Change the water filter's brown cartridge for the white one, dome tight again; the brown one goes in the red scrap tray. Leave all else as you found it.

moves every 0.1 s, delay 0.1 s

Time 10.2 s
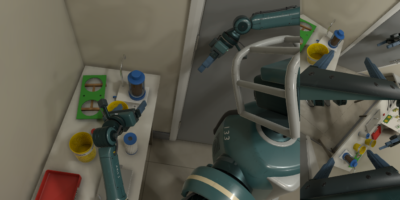C556 R551705424435569467464434434100e660651432 L484715385529551581590458494094e483724278

R456470477479503524500 L477505502484488505500
R464471482481502520500 L480504501486489505500
R467471484480502517496e479580510 L481504501487489505495
R463467481476501515500 L478504501486487505500
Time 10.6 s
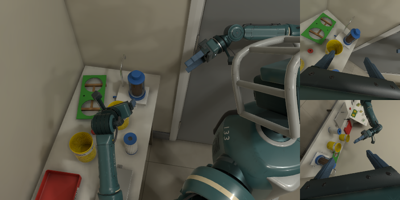C556 R534693415417533454487410459093e654684439 L474717385511570571592466519085e477717284

R458466476472498511496 L475505501484485506496
R457470472471494504500 L473505500483485507500
R457477469472492497496 L474504500483485507496e493484526
R458490467476491487500 L475504500485484508500
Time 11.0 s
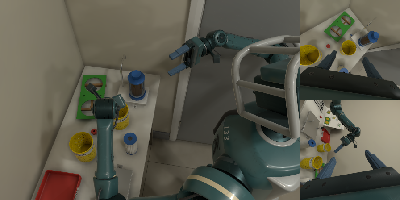C556 R515680403419505441494400500085e629705443 L463719386489585551587483546077e473709293

R459502468481491479496 L477503500486485508500
R461513473487493473500 L482502499489487505500
R464523480492497469497 L488501499494489503500
R467532490496503465500 L494501500497494502500
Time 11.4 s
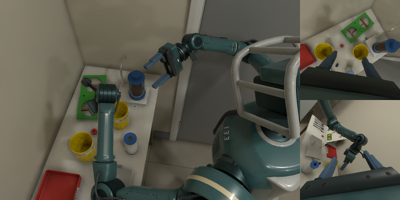C556 R496686390431523431452415520078e604701446 L454720385473591532576500565077e472704301

R471538501500508463500 L498500500499498501497
R475542515503515462500 L500500500500500500497
R479542528506521462495
R484538541508527464500
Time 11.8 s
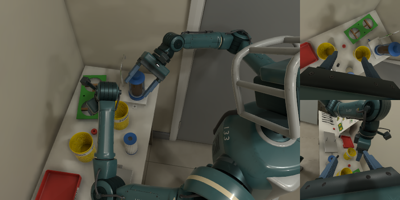C556 R487702396440558446421446530073e589688447 L454720385472591532576500565074e472704302

R490533551509532467500
R496525558510535473500e487469498
R502517562512536477497
R507509563512537481500
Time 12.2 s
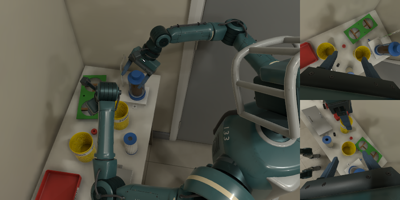C556 R485713420454588485428473564070e582674445 L454720385472591532576500565074e472704302

R510503559511535486500
R510499546509527491500
R509497532507519494500
R505498515504510497500
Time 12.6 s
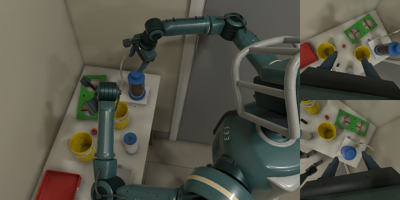C556 R489713441469594515456472585070e580669444 L454720385472591532576500565074e472704302

hold
hold
hold
hold
R499507501497503496497
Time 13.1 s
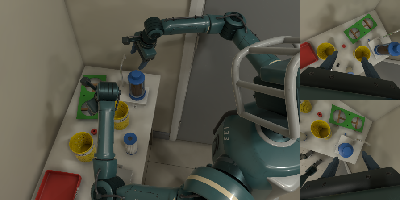C556 R489713442470594517458471586070e580668444 L454720385472591532576500565074e472704302

R498514502493506492496
R497521503491507489500e479504489
R498524504491508487500
R498528504491508486500
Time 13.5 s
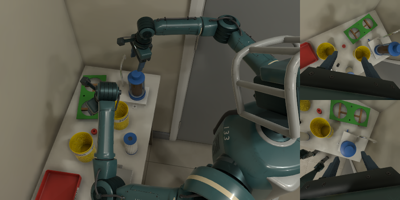C556 R489721443487599507464488593066e571670439 L454720385472591532576500565074e472703302

R498532503492508488500
R498533502495508492500
R499533502499508497497
R500530501500508499500
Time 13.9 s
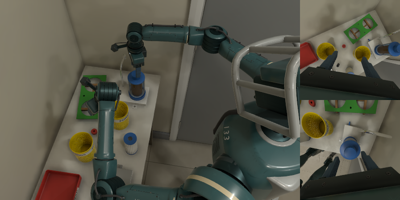C556 R488736444500600500475500597063e563677433 L454720385472591532576500565074e472704302

R500523500500507500500
R499513500
hold
R500500500500501500500
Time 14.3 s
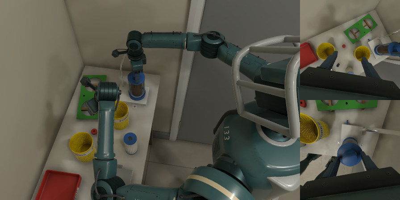C556 R488742444500600500481500598063e562681432 L454720385472591532576500565074e472704302

hold
hold
R500499501500500499500
R500498501500499498460
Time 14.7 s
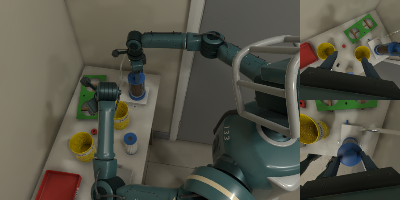C556 R488742444501600500482500598063e562681432 L454720385472591532576500565074e472704302

R500498500499499499460
R500499500499500500460
R500500500500500500460
R499500501501500500460
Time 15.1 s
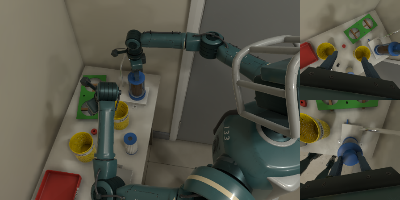C556 R488742444502600499481502598043e561680431 L454720385472591532576500565074e472704302

R499500501501500500490
R500500501501497500490
R500500501501478500490
R499500501500456500500e500497499
R499500501500446501500
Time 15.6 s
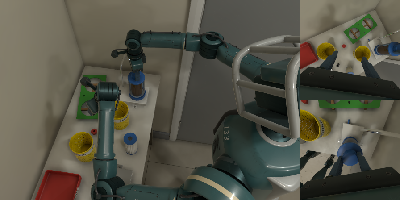C556 R488742444502600499460502592043e560680431 L454720385472591532576500565074e472704302

R499500501500445501500
R499500501500446501500e500498500
R499500501499447501500
R499500501499446501500
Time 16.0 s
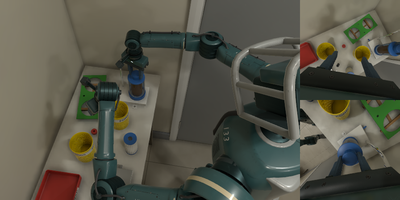C556 R488741444503600500406503533043e560680431 L454720385472591532576500565074e472703302

R500500501499446501500
R500500501499446501500e500499501
R499500501499446501500
R499500501499446501500
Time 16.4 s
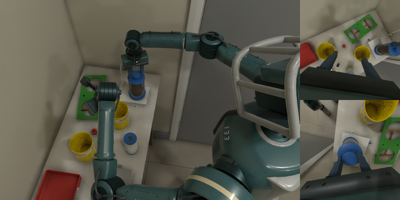C556 R488741444503600499412502453043e560680430 L454720385472591532576500565074e472703302

R499500501499447501500
R500500501498446501500e503497502
R500500501498446501500
R500500501498446501500
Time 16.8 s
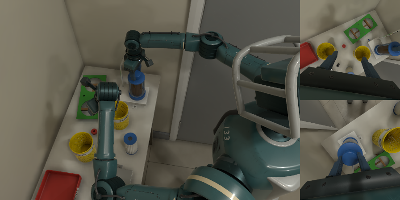C556 R488741444503600500473501404043e560679431 L454720385472591532576500565074e472704302

R500500501498446501500
R500500501498446501500
R500500501498446501500e499498501
R500500501498446500500
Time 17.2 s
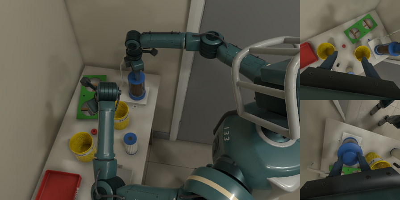C556 R488741444502600501552500415043e561679431 L454720385472591532576500565074e472704302

R500500501498446500500
R500500501498447500500
R500500501499447499500
R500500501499446499500e498496498
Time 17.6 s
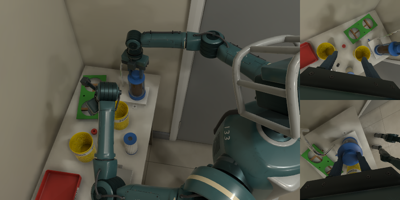C556 R488741444501600500598499479042e561680431 L454720385472591532576500565074e472703302

R500500501499446500500
R500500501500446500500 L500500501
R500500501500446500500
R499500501500446500500
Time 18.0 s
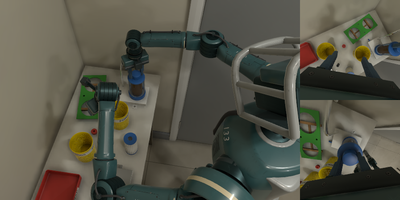C556 R488741444502600499576499565042e561679431 L454720385472591532576500565074e472704302

R499500501499450500500e500498498
R499500501499469500500
hold
R499500501500498501500
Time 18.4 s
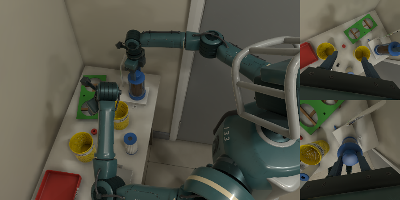C556 R488741444503600499537500593042e560679431 L454720385472591532576500565074e472704302

hold
hold
R499500501500503501512
R499500501500508501500
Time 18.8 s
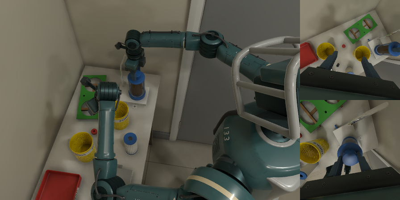C556 R488741444503600500536500593042e560679431 L454720385472591532576500565074e472704302

R500501500500526500500
R500501499500544500500
R500500500500552500500
R500500500501555500500e501498501
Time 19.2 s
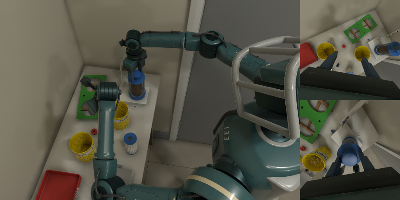C556 R488741444502600499581499559054e561680431 L454720385472591532576500565074e472704302

R500500500501555499500
R500499500500554499500
R500500500500554500500
R500501500501554500500e501498501
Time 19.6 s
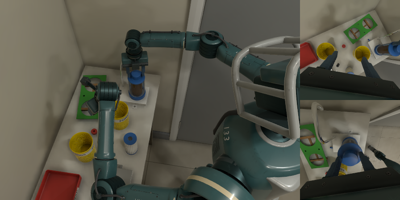C556 R488741444502600499600498491054e561680431 L454720385472591532576500565074e472704302

R500500500501555499500
R500499499500555499500
R500500499500554500500
R500501501501554500500
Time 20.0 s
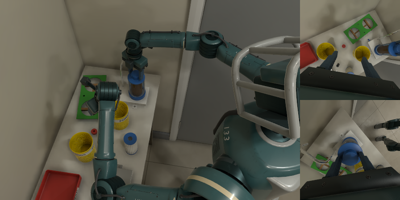C556 R488741444502600499560498420054e561680431 L454720385472591532576500565074e472704302

R500500500501554499500e500497499
R500500499500554499500
R500500500500554500500
R500500500500554500500
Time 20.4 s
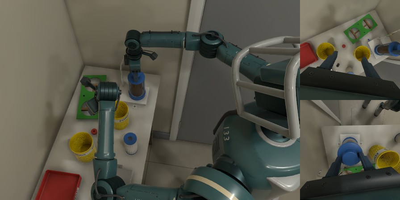C556 R488741444502600499473500404054e560679431 L454720385472591532576500565074e472704302

R500500500501554500500
R500500500501554499500e500498499
R500500500500554499500
R500500500500554500500
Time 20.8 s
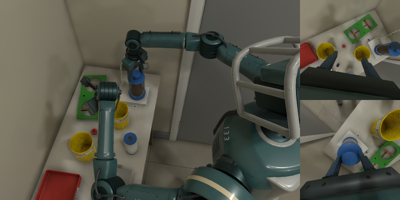C556 R488741444502600499411502454054e560679431 L454720385472591532576500565074e472704302

R500501500500555500500
R500500501501551500460e501498501
R500500500501534499460
R500500500500510500460
